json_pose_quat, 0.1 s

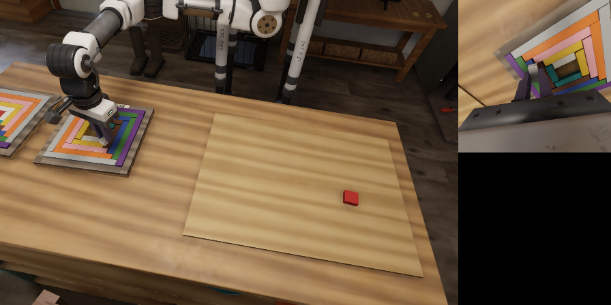R 706 -362 79, 0 1 -100, -23 -97 -1, 16. Base. Camera 1125 13 641, -61 -6 -79, -17 98 6
{"arm": {"position": [0.706, -0.362, 0.079], "rotation": [0.006, -0.993, 0.117, 0.000], "gripper": 0.016}, "base": [0.000, 0.000, 0.000]}

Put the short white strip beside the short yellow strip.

{"arm": {"position": [0.681, -0.407, 0.074], "rotation": [0.006, -0.999, 0.034, 0.001], "gripper": 0.009}}
